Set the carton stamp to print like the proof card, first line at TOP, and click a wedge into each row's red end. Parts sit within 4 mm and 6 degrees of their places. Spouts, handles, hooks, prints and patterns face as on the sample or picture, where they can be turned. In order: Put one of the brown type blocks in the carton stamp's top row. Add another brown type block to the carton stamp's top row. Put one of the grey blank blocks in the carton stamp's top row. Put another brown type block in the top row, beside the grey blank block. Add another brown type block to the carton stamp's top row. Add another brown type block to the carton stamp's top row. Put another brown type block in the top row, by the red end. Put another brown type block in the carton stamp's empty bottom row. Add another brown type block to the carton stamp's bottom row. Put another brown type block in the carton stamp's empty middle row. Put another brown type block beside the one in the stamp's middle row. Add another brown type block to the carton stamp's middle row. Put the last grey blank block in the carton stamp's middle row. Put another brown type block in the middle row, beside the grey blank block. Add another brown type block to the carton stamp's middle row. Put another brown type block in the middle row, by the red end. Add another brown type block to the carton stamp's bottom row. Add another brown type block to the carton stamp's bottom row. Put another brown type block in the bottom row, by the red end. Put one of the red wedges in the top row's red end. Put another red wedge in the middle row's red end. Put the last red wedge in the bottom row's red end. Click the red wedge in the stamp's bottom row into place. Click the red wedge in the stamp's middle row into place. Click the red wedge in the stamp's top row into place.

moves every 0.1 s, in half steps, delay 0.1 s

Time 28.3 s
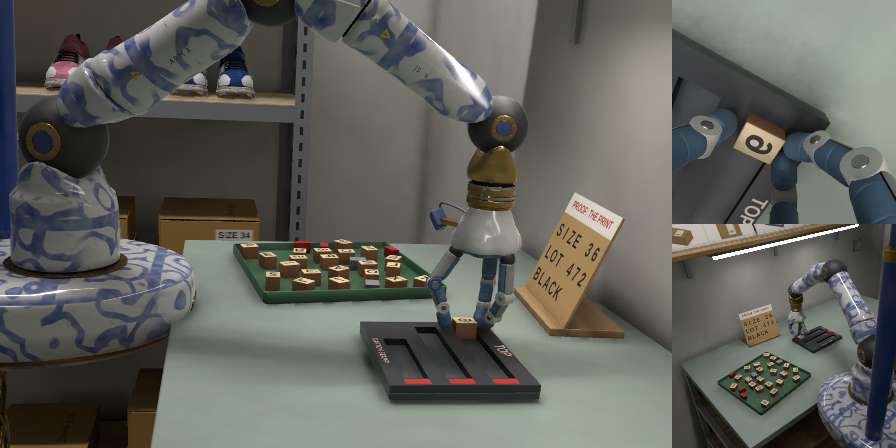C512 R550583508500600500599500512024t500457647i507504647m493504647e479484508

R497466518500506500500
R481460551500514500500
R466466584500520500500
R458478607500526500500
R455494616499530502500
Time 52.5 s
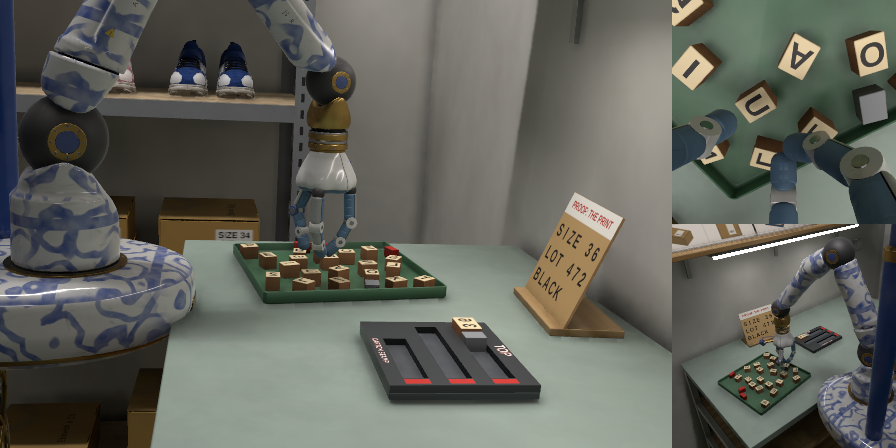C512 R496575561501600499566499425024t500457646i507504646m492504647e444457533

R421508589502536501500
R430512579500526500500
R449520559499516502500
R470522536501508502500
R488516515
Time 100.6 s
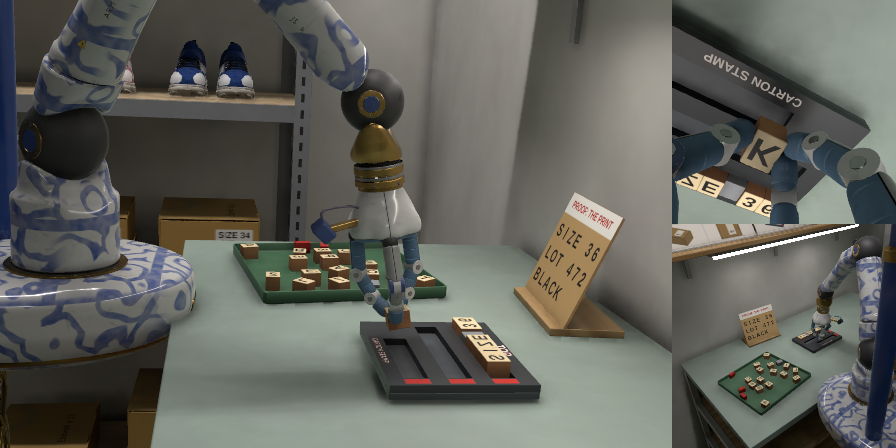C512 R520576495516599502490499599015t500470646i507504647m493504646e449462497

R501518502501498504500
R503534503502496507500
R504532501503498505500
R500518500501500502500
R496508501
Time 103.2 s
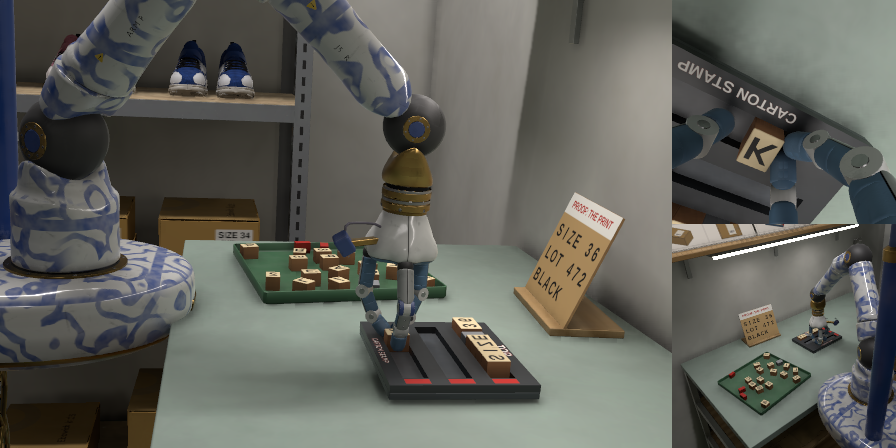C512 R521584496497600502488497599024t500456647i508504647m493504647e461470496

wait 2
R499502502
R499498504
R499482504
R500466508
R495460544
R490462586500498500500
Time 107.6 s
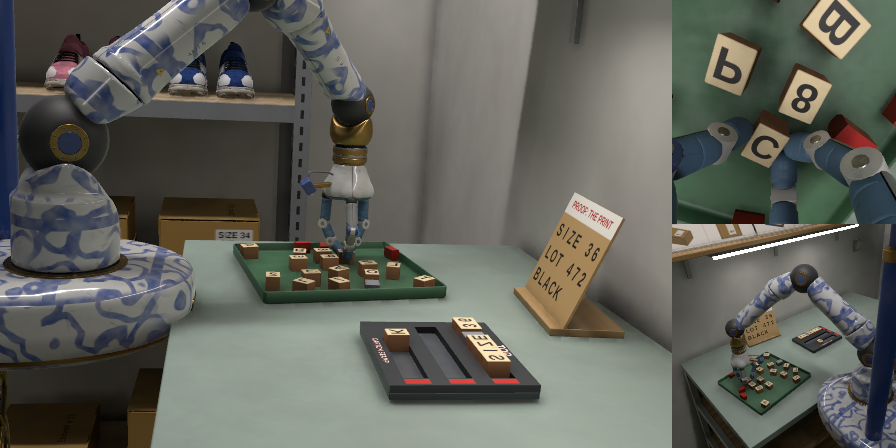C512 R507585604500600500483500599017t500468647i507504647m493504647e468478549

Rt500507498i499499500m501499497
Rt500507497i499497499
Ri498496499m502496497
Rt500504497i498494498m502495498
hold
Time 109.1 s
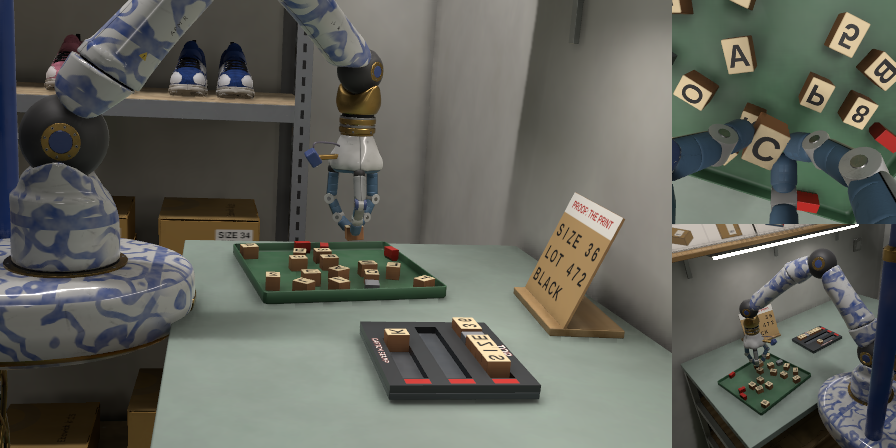C512 R510571583501600501484499599015t500470645i507504647m493504645e461466534

R514504382501502498500
R514504382501502498500
R516504382
R515504380501500498500
R514502382
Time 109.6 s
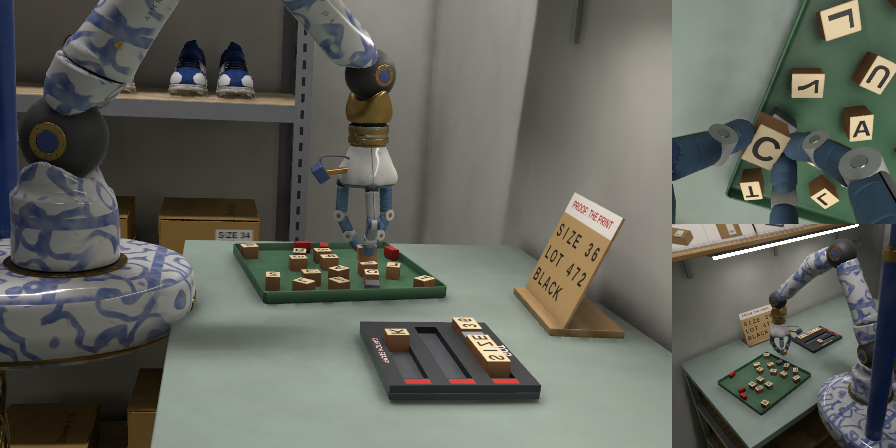C512 R514571551503600502485498599015t500470645i507504647m493504645e455461519

R514502382501502498500
R514504382501502498500
R515504380501502496500
R514504382
R514504384499502498500
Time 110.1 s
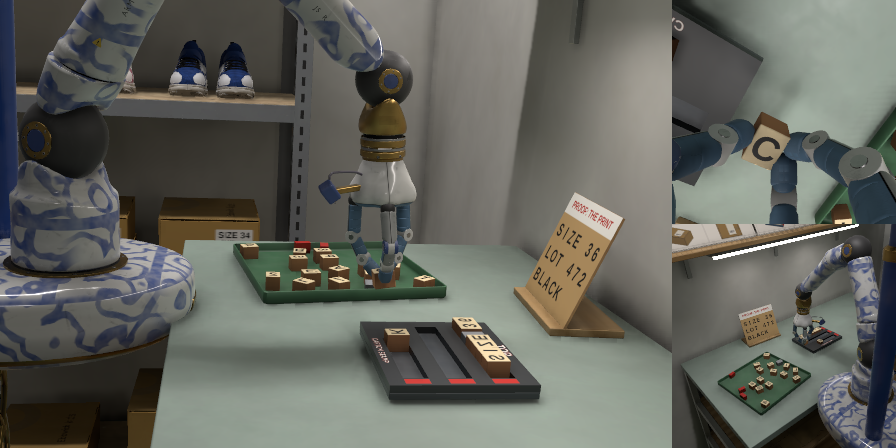C512 R519571515506600504486497599015t500470645i507504647m493504645e451461504

R515506386
R514512392501500498500
R513518404501500498500
R507524434
R503526464
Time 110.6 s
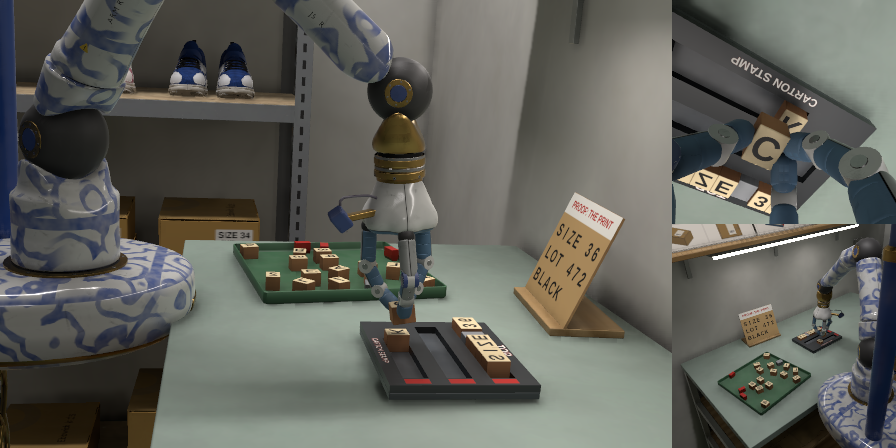C512 R523574486507600504487497599015t500470645i507504647m493504645e453466492

R502516486
R501508496
hold
hold
R499514502502500501500
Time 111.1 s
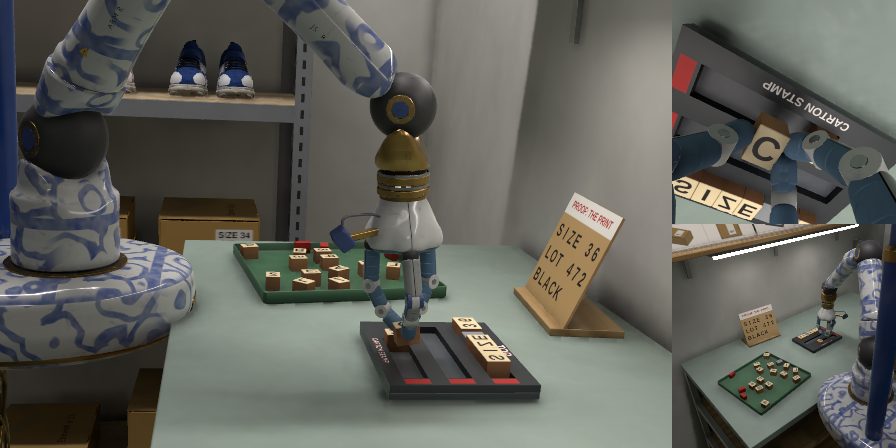C512 R523577483507600504486497599015t500470645i507504647m493504645e454467491

R499526504503500503500
R499526502503500503500
R499518502
R498510501
R496506499
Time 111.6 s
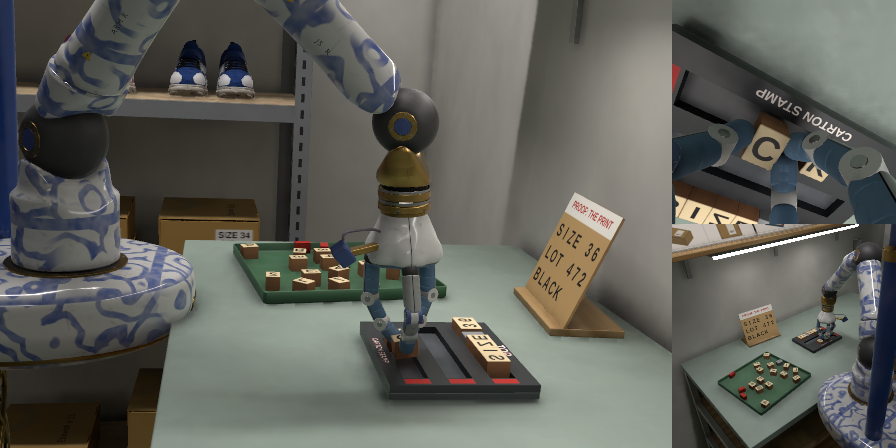C512 R523582484506600506486495599015t500470645i507504647m493504645e456469489

R498506499499502504500
R502506501499500510500
R505508503497500518500
R507508506496500522500
R504506507498500514500
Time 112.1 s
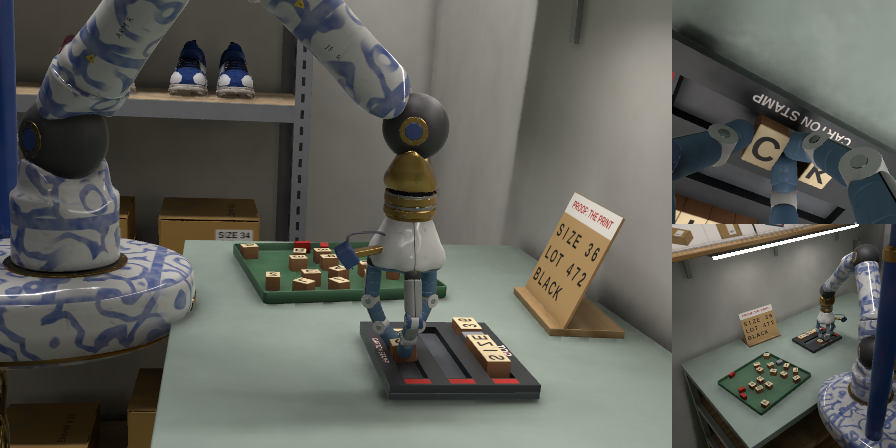C512 R523583484499600505487495599015t500470645i507504647m493504645e460471489

R500504506500500506500
R499502504499500504500
R501500502499500504500
R501500502
hold
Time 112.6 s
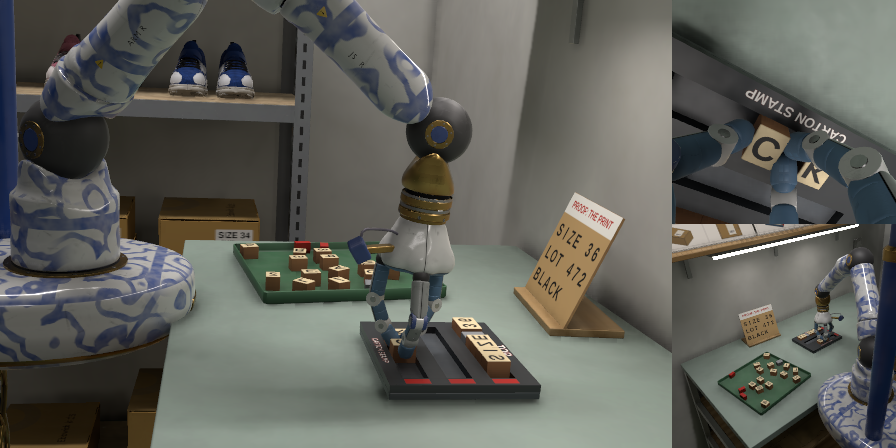C512 R523583485490599504488495599015t500470645i507504647m493504645e464474490

hold
Rt500489501i499500500m500500502
Rt500481500m501500503
Rt500475498i499501499m501500503
Rt500489499m501500500
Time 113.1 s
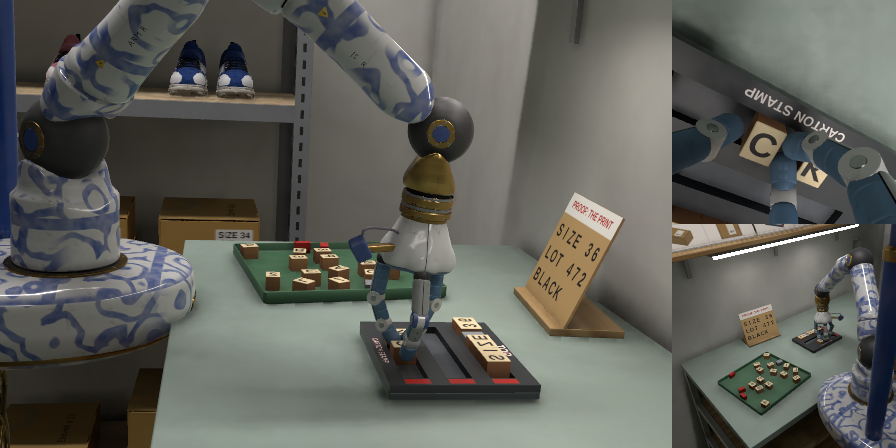C512 R523583486490599504488495599024t500457646i507504647m492504648e464474490

Rt500502501
Rt500509502i500499500
Ri500500501
hold
hold
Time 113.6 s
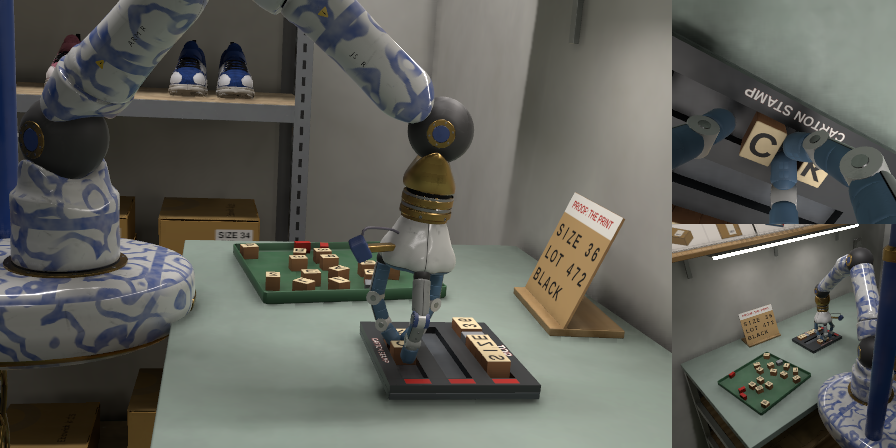C512 R523583486490599504488495599024t500457646i508504647m493504647e464474490

hold
R499502502i499500499
R499498504
R498484501
R494470507
R479464534499500498500
R464464567499502498500
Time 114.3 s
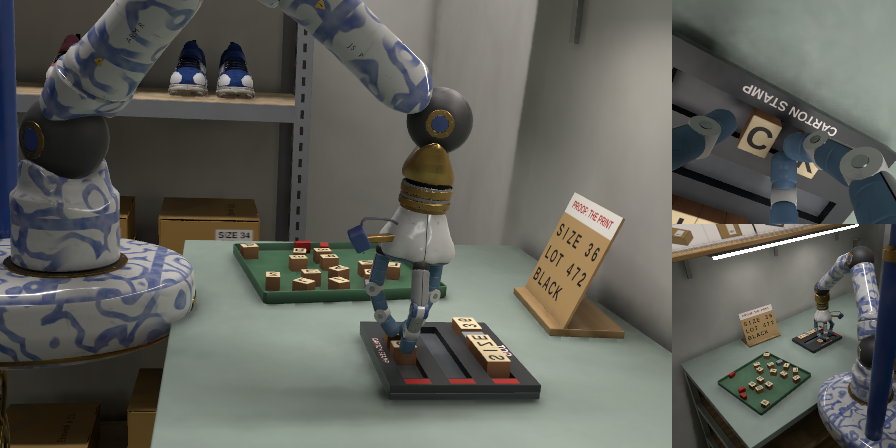C512 R522578487490599504488495599024t500457646i507504647m493504647e460470493

R450476588499502498500
R444490597499502498500
R440498602499502498500
R440502602499500498500
R440504602501500498500
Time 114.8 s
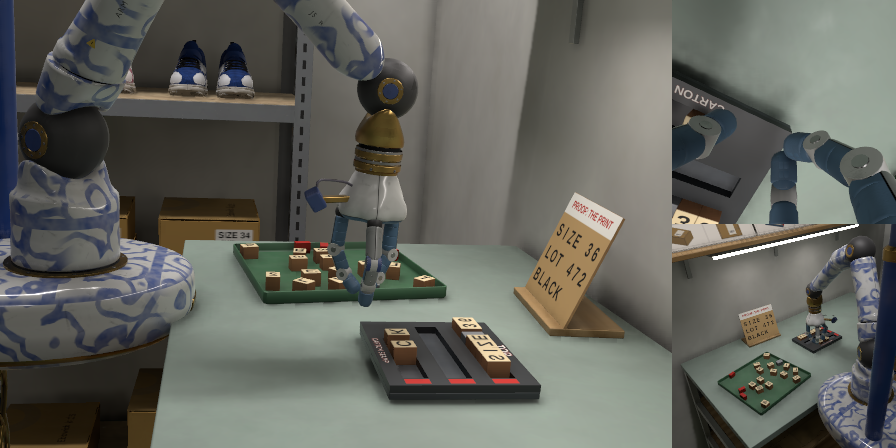C512 R509574509494600502489497599024t500457646i507504647m493504647e451460504

R441504600501502496500
R440504602
R440504602499502498500
R443504601499502498500
R443506599499502498500
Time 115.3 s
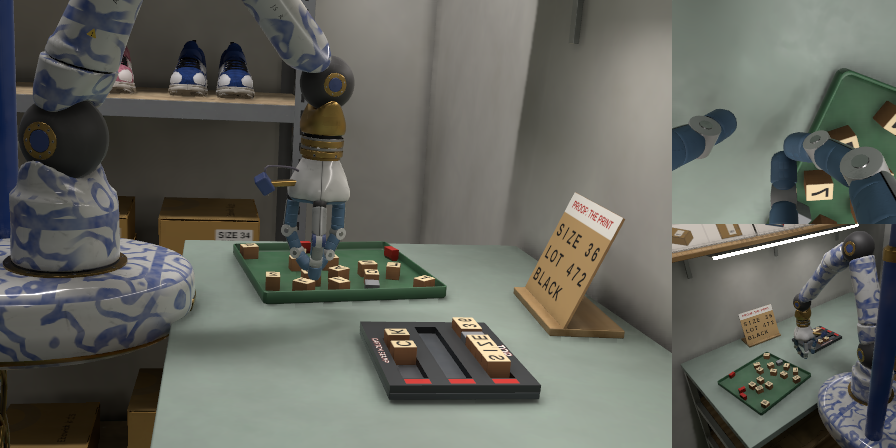C512 R493574537498600501491499600024t500457646i507504647m493504647e441455517

R448510590501500498500
R455514579501500498500
R468518558
R481522534
R492516514
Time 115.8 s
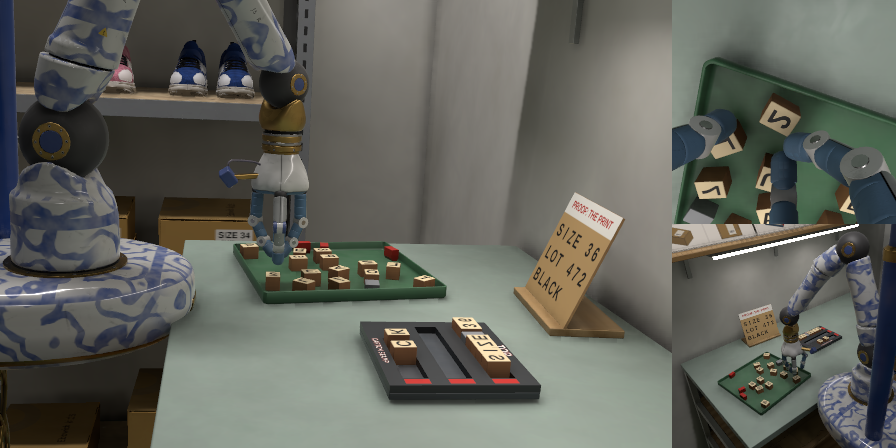C512 R480577560500600499491501600024t500457646i507504647m493504647e439454525

hold
hold
R501516498
R500530500500502500500
R500534500
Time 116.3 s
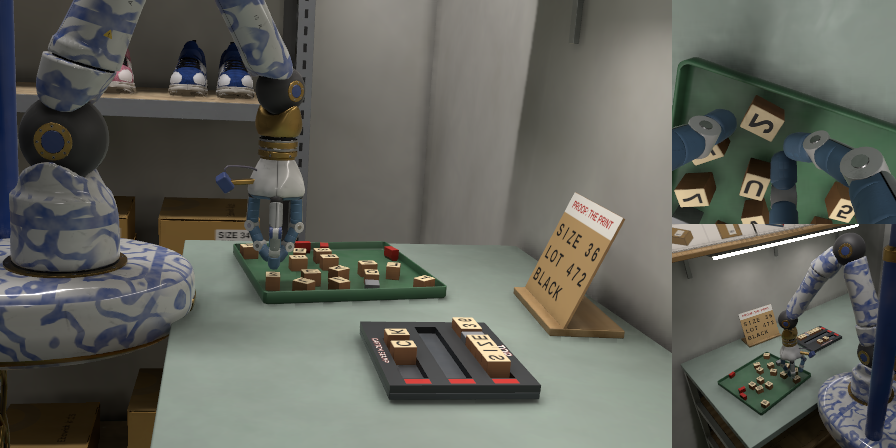C512 R479580561500600500491500600024t500457646i507504647m493504647e442455526

R500530500
R498518499
R498508499
hold
hold
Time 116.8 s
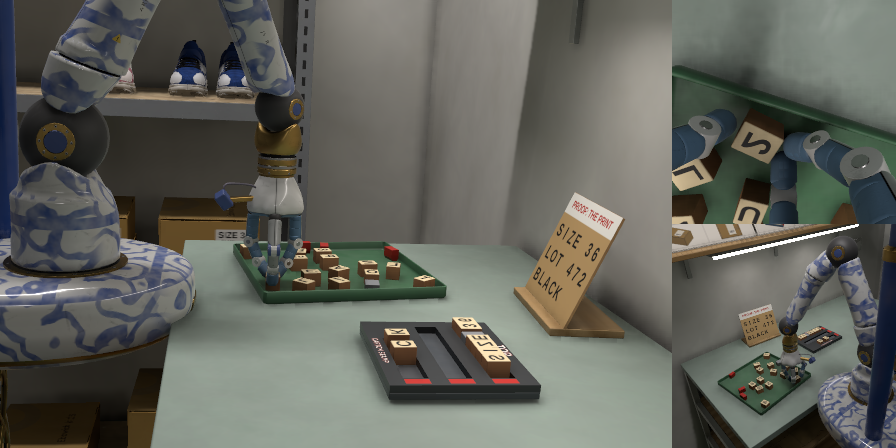C512 R479585561500600500492500600024t500457646i507504647m493504647e446457528

Rt500508500
hold
hold
hold
Rt500504500i499499500m501499499
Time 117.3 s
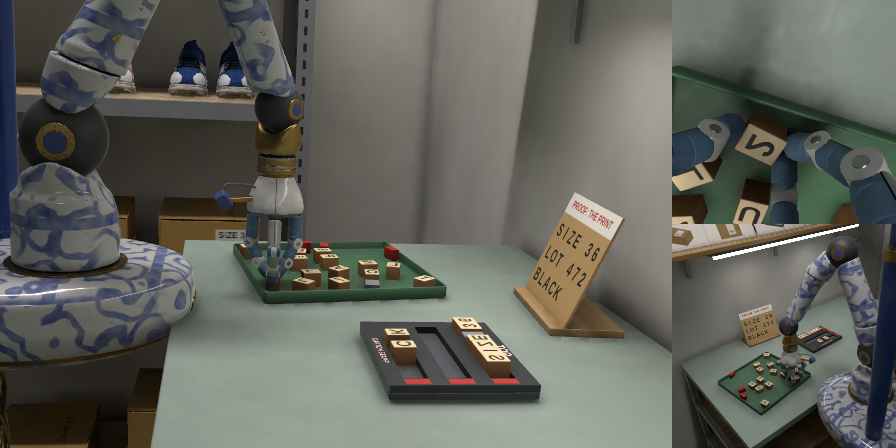C512 R479585561500600500492500600021t500463647i507505647m493505647e446457528

Rt500506500i499498500m501498498
Rt500507499i499497500m501498497
Rt500508498i498496499m502497496
Ri498496498
Rt500508497i498495497m503495498
hold
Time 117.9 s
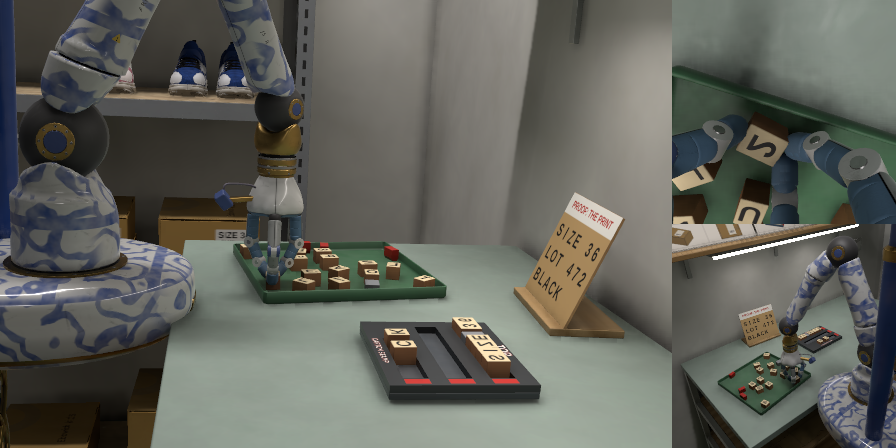C512 R479585561500600500492500600019t500465647i507505647m493505645e446457528

hold
R500484500
R502464499500502500500
R509450490502506501500
R522444479502514501500
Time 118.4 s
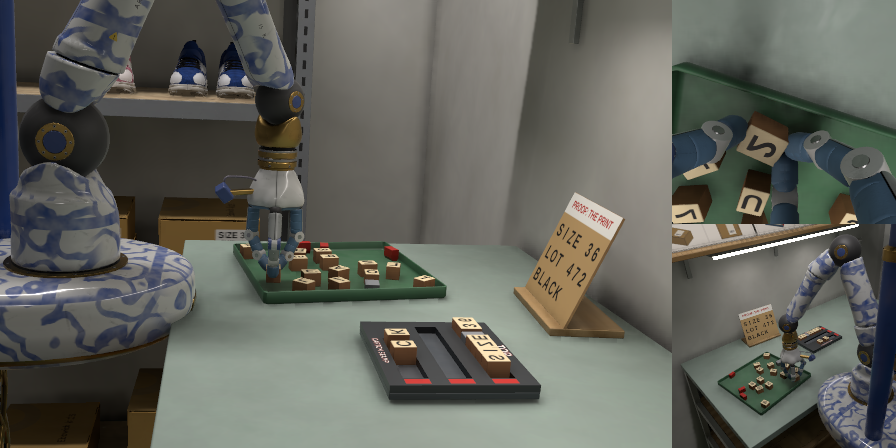C512 R479580561500600500493500600019t500465646i507505647m493505646e440454525

R547454454504532501500
R568472431506548502500
R581490420506560502500
R584500416506566502500
R584504416504568499500
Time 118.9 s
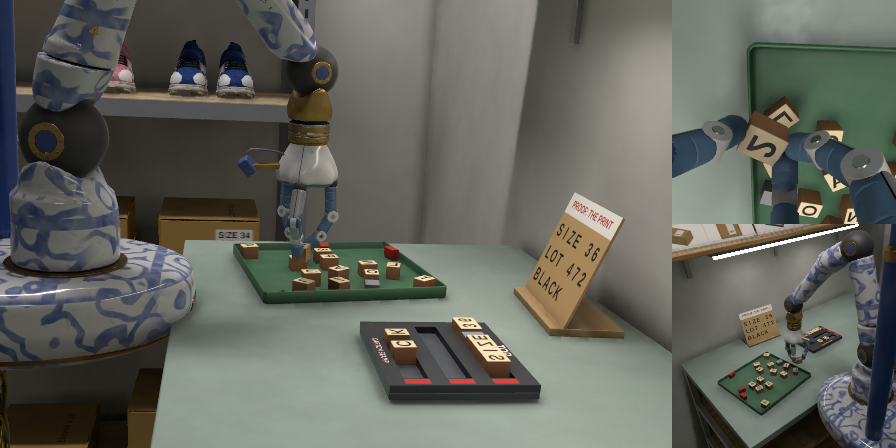C512 R493571548500600504527496596019t500465646i507505647m493505646e439454520

R584504416505568497500
R582506416505568495500
R582506416505568495500
R581506418503568495500
R581508420502568494500
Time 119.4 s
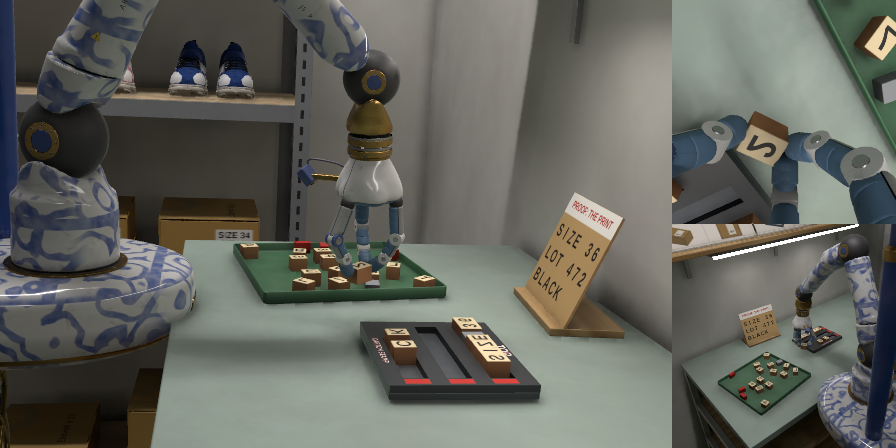C512 R516571525505599509579490560019t500465646i508505647m493505646e450459513

R575510427502560494500
R567514435502548494500
R547520454502530494500
R527522474499514496500
R511516488
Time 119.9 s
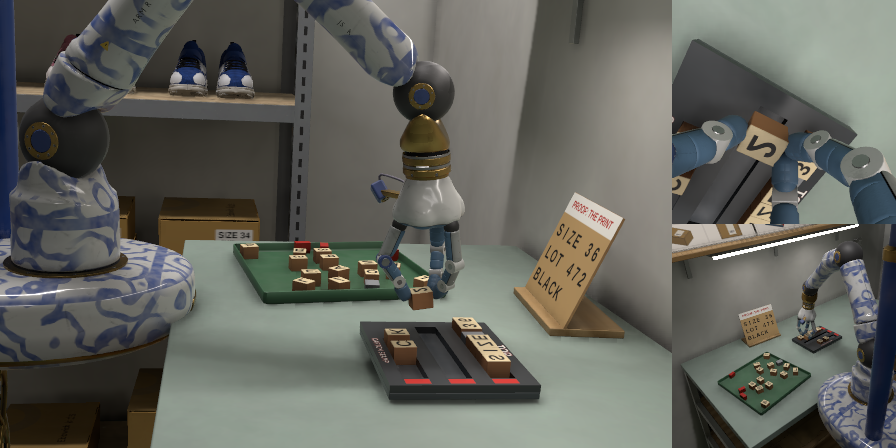C512 R535574506513599507598486515019t500465646i508505647m493505646e461466508

hold
hold
hold
R501516502499504498500
R501528502497506495500
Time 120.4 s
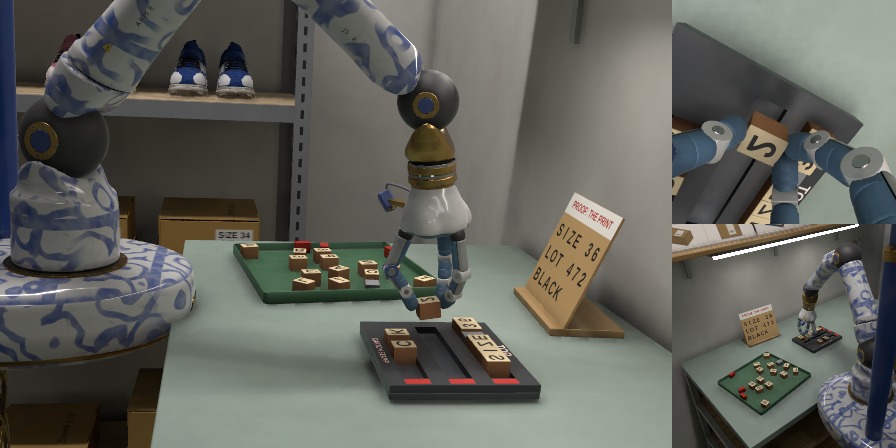C512 R537576505515599506598485513019t500465646i508505647m493505646e462467508

R499526504
R498518501
R498510499
R498504499
R498506501499500504500
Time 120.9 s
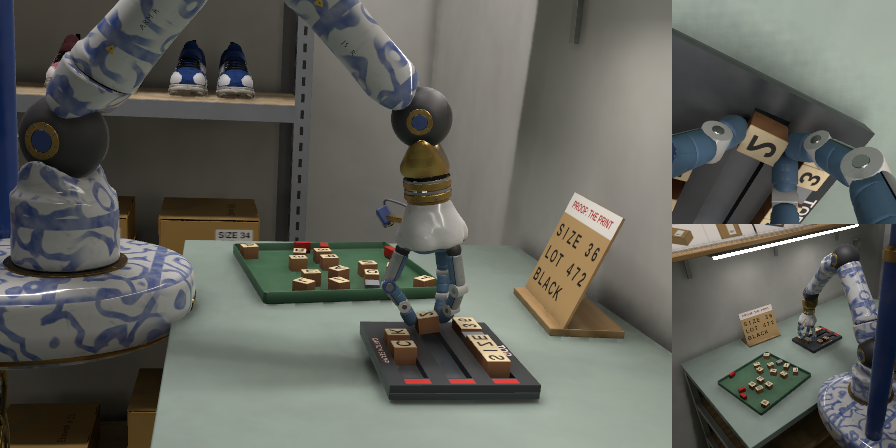C512 R536581505517599505598483511019t500465646i508505647m493505646e464468508

R502508501499500510500
R505512503497500518500t500499501i499499500m500499501
R507512504496500522500t500498501m499498502
R507510506497500518500i498498500m499497502
R505508503499500510500i497496499m500496501
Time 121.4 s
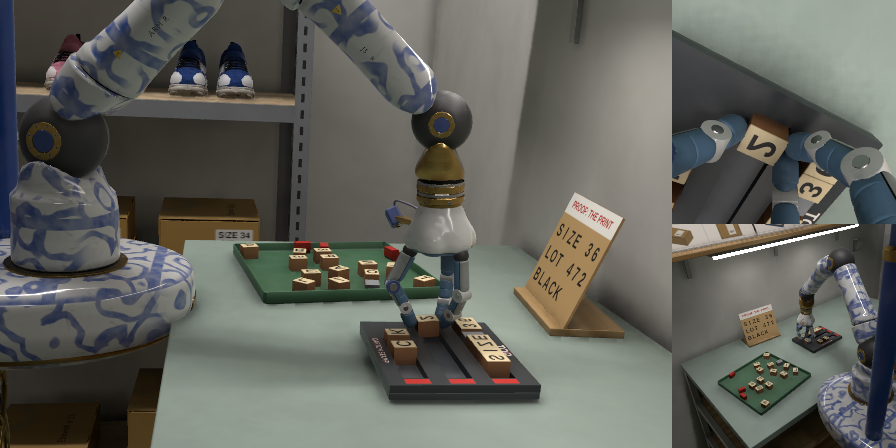C512 R537583506505600503599495511021t500463647i508505647m493505647e469472510

Rt500503499i497496498m501496500
Rt500505498m502496498
hold
hold
Rt500493500i501501500m501501498
Rt500488500m502502497
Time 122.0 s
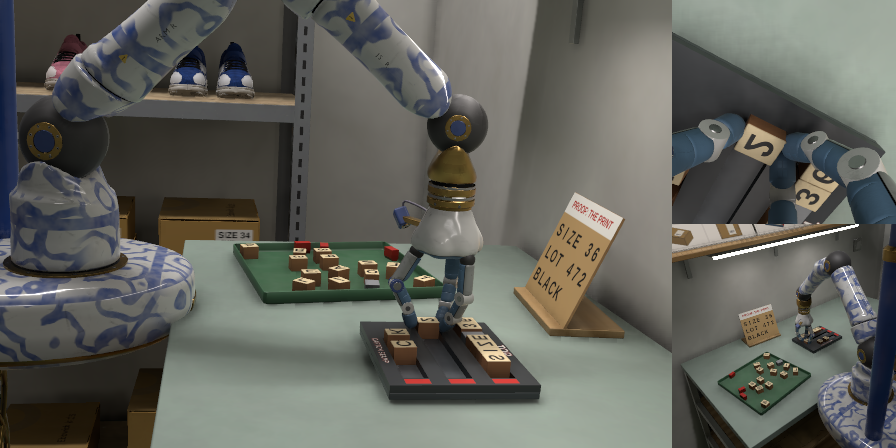C512 R538583506500600503599499511019t500463646i507503647m492503648e471475510

Rt500484500i501502499m502502496
Rt500494500i500501499m501501498
Rt500503500i499500500m500500501
Rt500507500m500499502
Rt500506500
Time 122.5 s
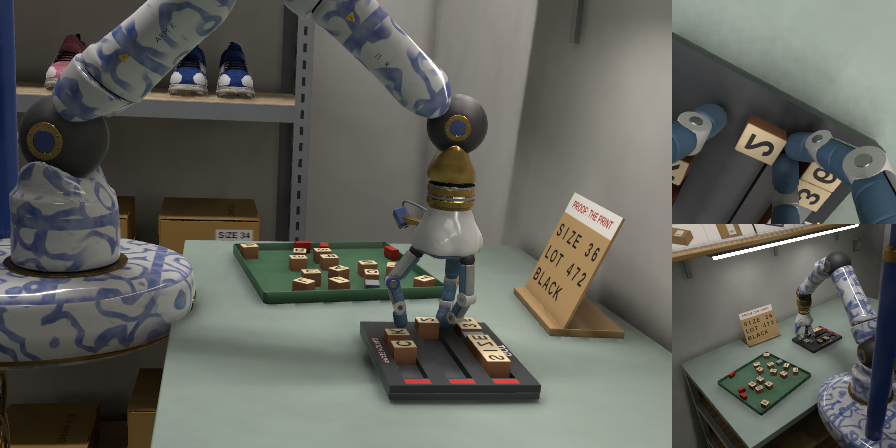C512 R537583506500600503599499511028t500453647i508505647m493505646e471474510

hold
Rm500499500
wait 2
R502502501
R504498501
R503484505500494500500
